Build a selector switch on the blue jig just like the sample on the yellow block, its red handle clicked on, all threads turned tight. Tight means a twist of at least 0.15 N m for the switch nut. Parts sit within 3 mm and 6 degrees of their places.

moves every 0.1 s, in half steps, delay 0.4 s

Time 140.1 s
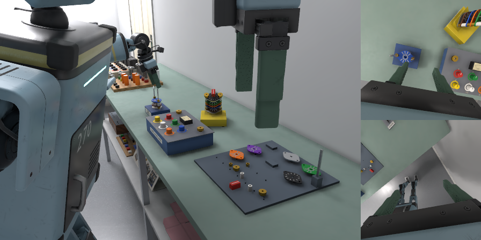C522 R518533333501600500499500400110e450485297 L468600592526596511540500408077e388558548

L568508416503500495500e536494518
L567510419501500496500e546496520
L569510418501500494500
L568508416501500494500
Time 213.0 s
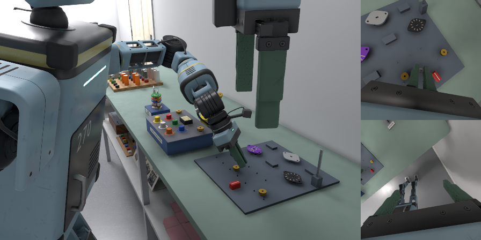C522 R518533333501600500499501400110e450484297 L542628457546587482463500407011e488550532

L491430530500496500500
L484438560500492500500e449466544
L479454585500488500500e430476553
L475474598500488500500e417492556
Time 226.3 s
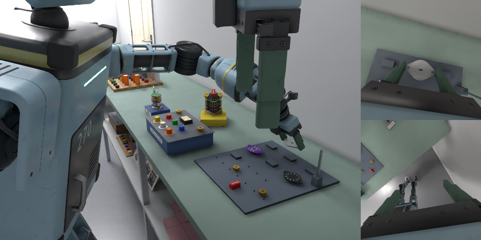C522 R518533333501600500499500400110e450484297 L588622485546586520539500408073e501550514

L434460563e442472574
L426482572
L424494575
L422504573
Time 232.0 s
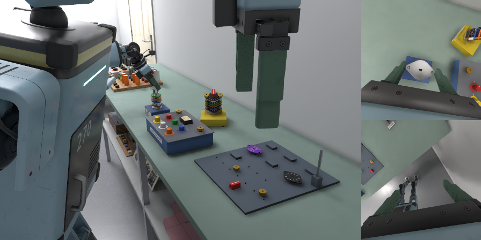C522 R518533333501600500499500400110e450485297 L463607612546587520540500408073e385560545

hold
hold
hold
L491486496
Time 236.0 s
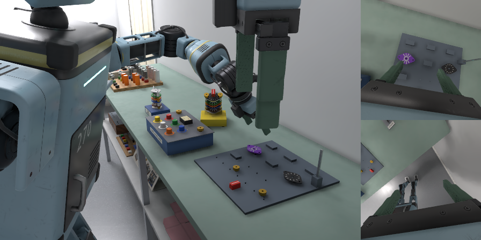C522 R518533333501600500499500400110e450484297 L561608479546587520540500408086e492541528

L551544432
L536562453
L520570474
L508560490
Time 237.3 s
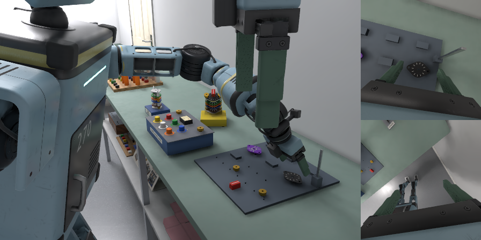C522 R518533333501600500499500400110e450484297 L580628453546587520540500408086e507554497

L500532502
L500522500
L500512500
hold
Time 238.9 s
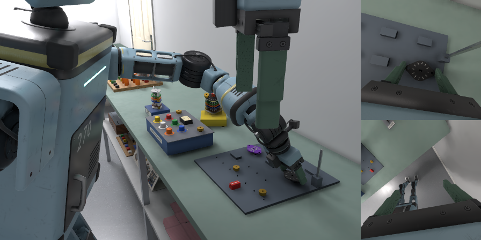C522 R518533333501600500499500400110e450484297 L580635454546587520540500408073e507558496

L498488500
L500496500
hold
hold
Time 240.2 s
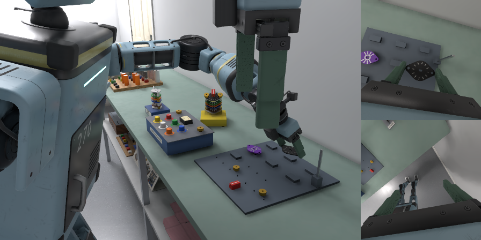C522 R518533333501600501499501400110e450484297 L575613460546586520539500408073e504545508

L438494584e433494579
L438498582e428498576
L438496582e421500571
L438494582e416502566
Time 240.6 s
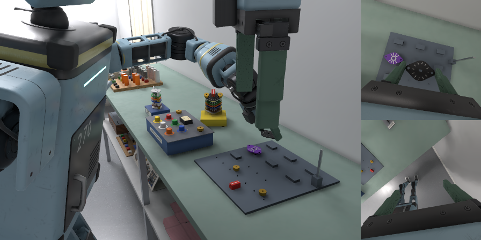C522 R518532333501600501499501400110e450484297 L562609478546586520539500408073e492541527

L438492584e409504561
L438496584e404510556
L440492582e399510549
L436496583e392514542
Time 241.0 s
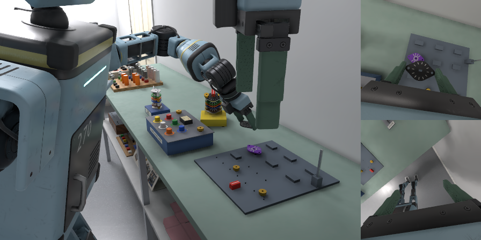C522 R518532333501600501499501400110e450484297 L548607497546586519540499408073e475541543

L438494582
L438494582
L435496581
L435494581
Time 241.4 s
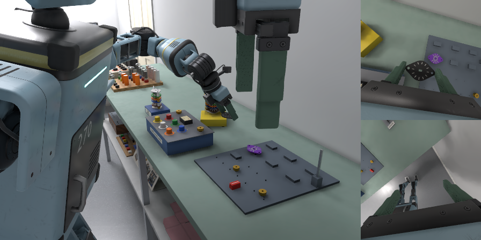C522 R518533333501600501499501400110e450485297 L534606515546587520539500408073e453544555

L438494582500500500500
L435494581e395526491
L435494581
L437494581
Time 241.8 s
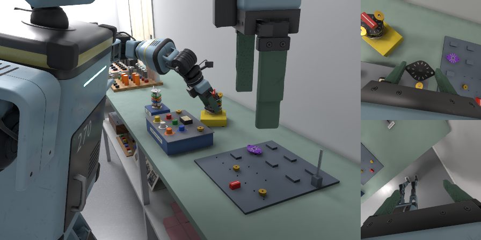C522 R518533333501600501499501400110e450485297 L520605534546587520540500408073e427548559

L435496581
L435494581
L435494581e434512471
L435494581e440518470
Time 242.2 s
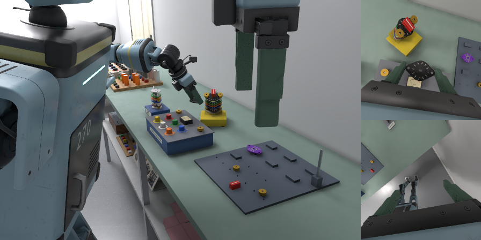C522 R518533333501600501499501400110e450484297 L506603552546587519539500408073e405553555

L435494579
L435492579
L433494581500500500500e464504478
L433494581e474508482
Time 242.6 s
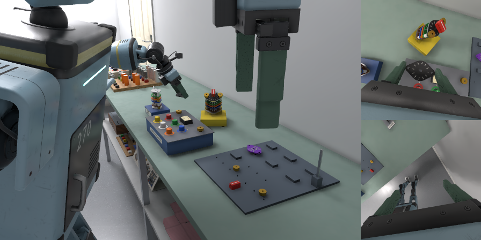C522 R518533333500600500499500400110e450485297 L492602570546587519540500408073e390556549

L435494579e479504486
L435494579e488502492
L435494579e493508493
L440502572
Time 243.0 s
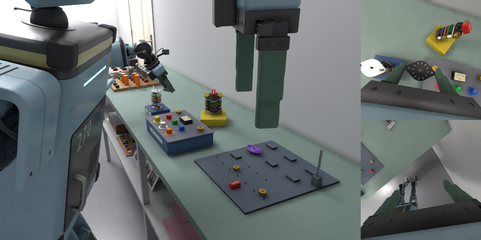C522 R518533333501600501499501400110e450484297 L477601588546587519539499408073e382557545

L450510562
L470520538
L488526514
L498516502
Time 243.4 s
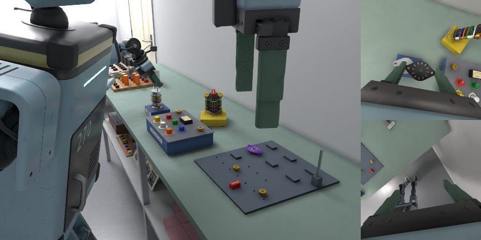C522 R518533333501600501499501400110e450485297 L463600605546587519539499408073e381558543

L500506500
hold
hold
hold
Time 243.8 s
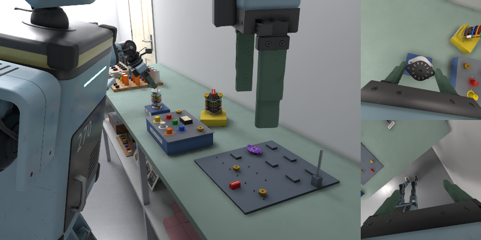C522 R518533333501600501499501400110e450485297 L459604610546587519539500408073e381559544

L504500501
L509502503
L511502504
L511502506
L511502504
L509502504
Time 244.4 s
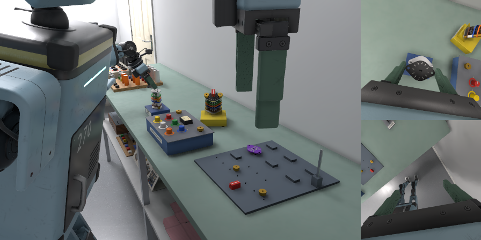C522 R518533333501600500499500400110e450485297 L459604610546587519540500408073e382559544

L507504503
L506506501502500498500
L504508501
L500510500500500500500e502510500
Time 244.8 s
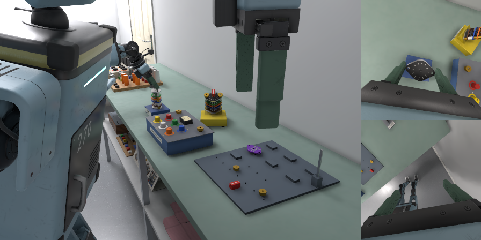C522 R518533333501600500499500400110e450485297 L462605611546587519540500408073e384558545

hold
hold
hold
L500508500
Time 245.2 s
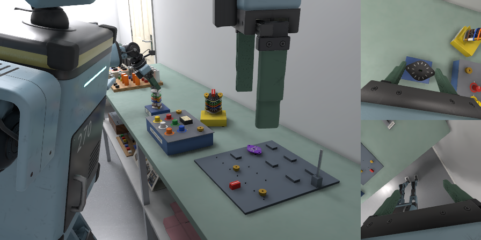C522 R518533333501600500499500400110e450485297 L463606612546586520540500408073e384560545

L500514500500500500510
L500510500
hold
hold
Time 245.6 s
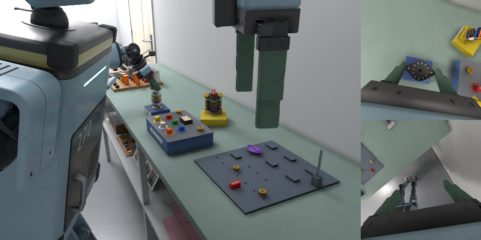C522 R518533333501600500499500400110e450485297 L463607612546586520540500408073e384560545

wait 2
L491486497
L482470491500500500460
L480454481500500500460
L490446469500500500460e477490486
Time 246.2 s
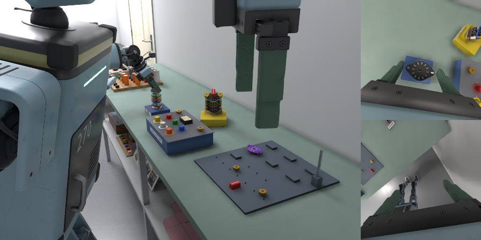C522 R518533333501600500499500400110e450485297 L463609612546586520540500408083e384560545

L521464447498500502462e486492492
L554490429e498490500
L569502420499500504500e507490507
L570504418e514490512
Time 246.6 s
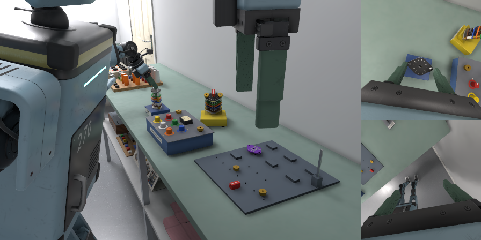C522 R518533333501600500499500400110e450485297 L460601609546586520540500408052e380558543

L569500418498500502500e521490516
L567502419496500503500e530492521
L569502418498500502500e539492523
L570502418498500502500e545490526
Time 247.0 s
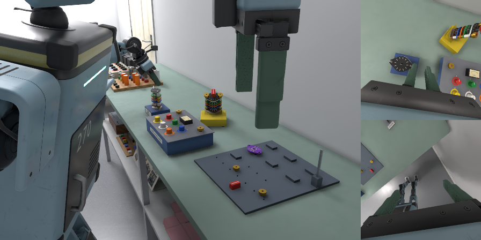C522 R518533333501600500499500400110e450484297 L471598593544588520540500408021e381556544

L569502418498500502500e554490529
L569500420498502502500e565488531
L569500420498502502500e569488530
L567502419499500504500e578490528
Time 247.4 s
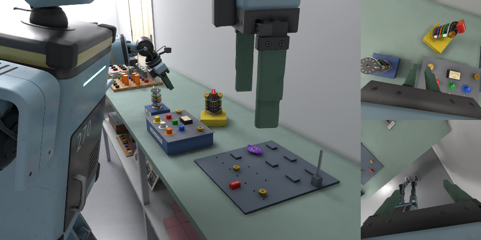C522 R518533333500600500499500400110e450485297 L486599575542589519540500408021e389554549

L569502418
L570500418498500502500
L569502418496500503500
L567502419498500502500
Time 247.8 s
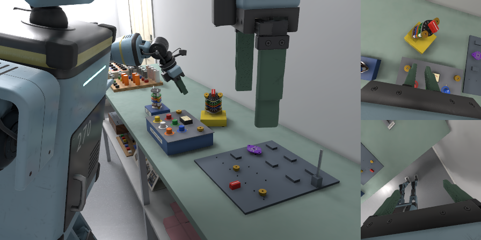C522 R518533333501600500499500400110e450484297 L501599557541590518540500408021e405551555

L567500421498500502500
L569500420498500502500
L569502418498500502500
L569500418498500502500
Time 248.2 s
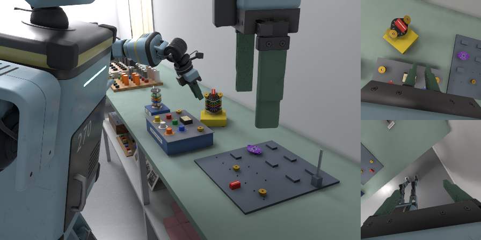C522 R518533333501600500499500400110e450484297 L516599538539591517540500408021e427547559

L569500418498500502500e610480466
L569500418498500502500
L569498418498502502500
L567502419
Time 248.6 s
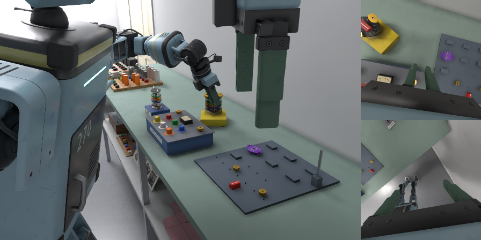C522 R518533333501600500499500400110e450484297 L531600520537592516540500408021e452544555

L569502418498500502500
L569500418
L569500418498500502500e580492426
L569500418498500502500
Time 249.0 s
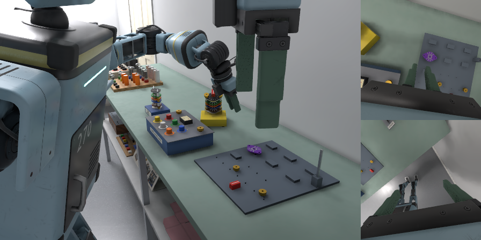C522 R518533333501600500499500400110e450485297 L546600502535593515539500408021e474541544

L569500418498500502500
L567502419
L567502419498502502500
L569500420
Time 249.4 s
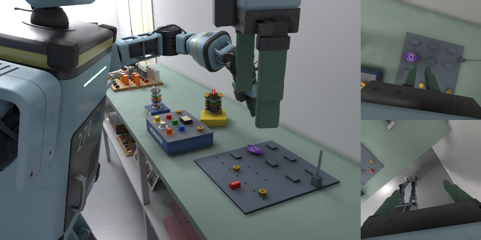C522 R518533333501600500499500400110e450484297 L562600484532594514540500408021e492540528

L569500420498500502500
L567502421
L560506428
L552510440500500500500
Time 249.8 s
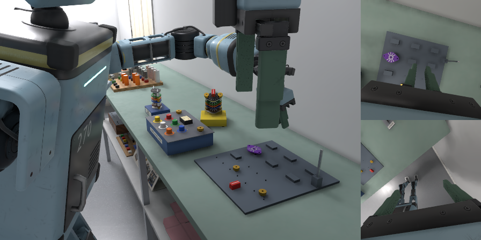C522 R518533333501600500499500400110e450484297 L577600465530594513539500408021e504541506

L534518463
L516526485
L506522499
hold
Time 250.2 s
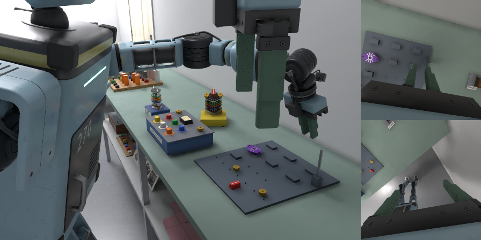C522 R518533333501600500499500400110e450485297 L590602448529595513540500408021e511545480

hold
hold
L500510502
L501520504
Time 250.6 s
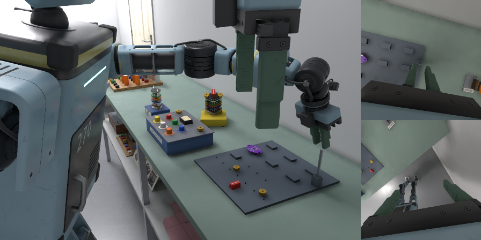C522 R518533333501600500499500400110e450485297 L594606445529595513540500408021e511547475

L501530504
L503534504498500500500
L502530500
L500522500
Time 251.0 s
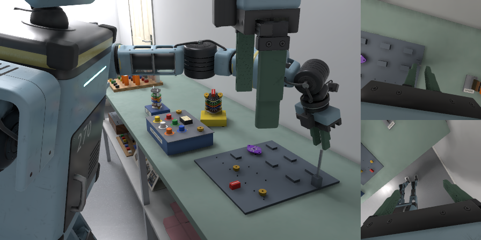C522 R518533333501600500499500400110e450485297 L594608445529595513540500408021e511548475

hold
hold
L500500500500500500478
hold
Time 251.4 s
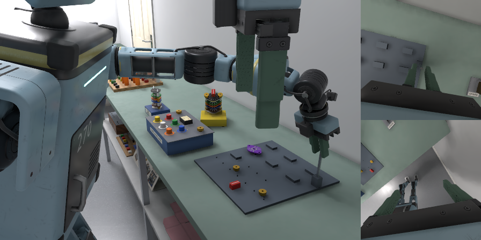C522 R518533333501600500499500400110e450485297 L594614445529595512540500408021e510552474

hold
hold
L500498500
L500486500
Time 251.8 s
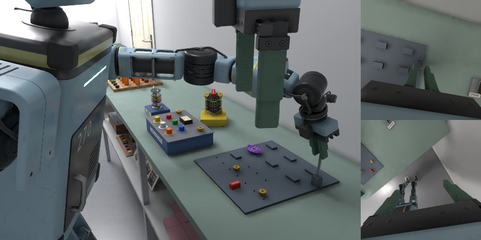C522 R518533333501600500499500400110e450485297 L594615446529595512540500408007e510552474

L500472500
L500458500
L500452500
L500456500
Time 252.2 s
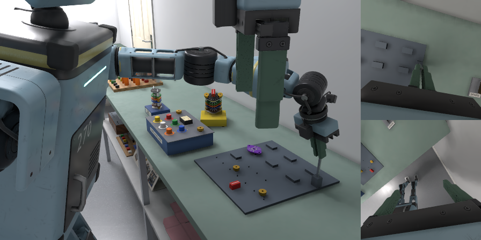C522 R518533333501600500499500400110e450485297 L594614446529595512540500408006e511551475

L498470500
L500486500
hold
L500500500
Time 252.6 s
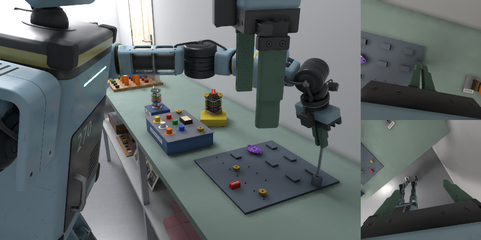C522 R518533333501600500499500400110e450484297 L594604445529595512540500408006e511546476

hold
L500496502
L500484502
L498466502
L488444512
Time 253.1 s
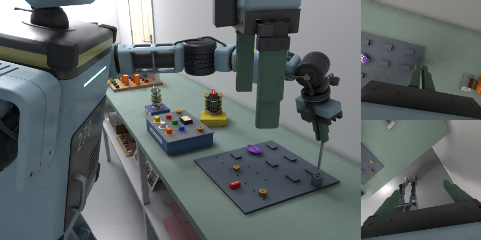C522 R518533333501600500499500400110e450485297 L594602445529595512540500408006e511545476

L476430527
L458440550
L443460569
L435480581500500502500e464476616
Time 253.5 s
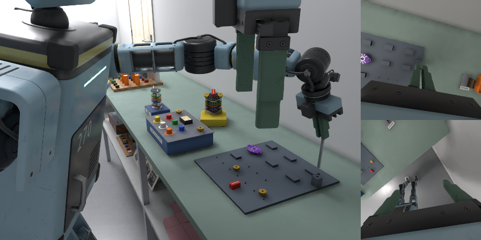C522 R518533333501600500499500400110e450485297 L593597446529595512540500408006e511541479

L431490582
L430496582
L431496582
L431494582
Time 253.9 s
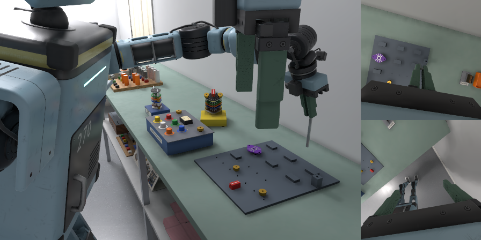C522 R518533333501600501499501400110e450485297 L584585458529595512540499408006e506534502

L431494582
L432496584
L432496584
L431494582
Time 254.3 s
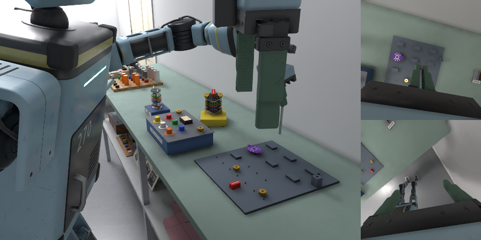C522 R518533333501600501499501400110e450485297 L568584476529595512540500408006e494534524

L431494582
L433494581e413506557
L433494581
L431494582
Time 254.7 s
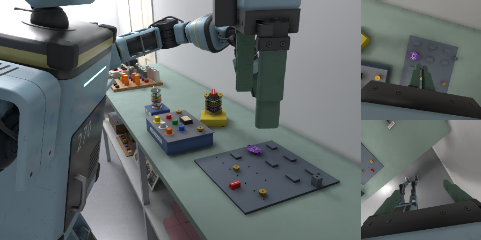C522 R518533333501600501499501400110e450485297 L553582495529595512540500408006e478535541

L431496582
L433494581
L433494579
L431494580
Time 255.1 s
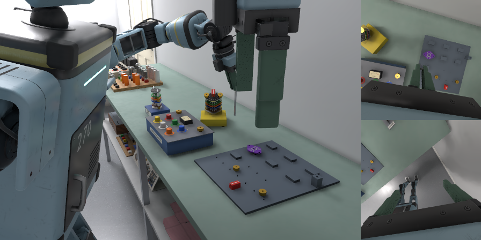C522 R518533333501600501499501400110e450484297 L538581513529595512540500408006e458538552

L431494582
L433494581
L433494581e419526501
L433494581e424532496
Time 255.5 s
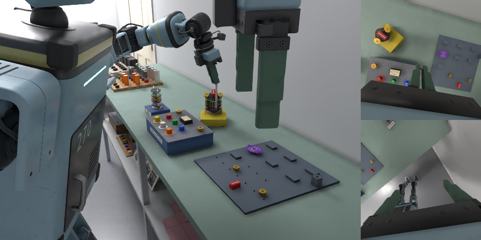C522 R518533333501600501499501400110e450484297 L523580531528595512540500408006e437543558

L433494581
L433494581
L431494582
L431492582
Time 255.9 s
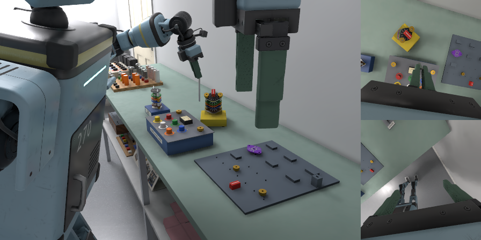C522 R518533333501600501499501400110e450484297 L508578550528595512540500408006e419549558

L431494582e457522486
L433494581
L433494581
L433494579
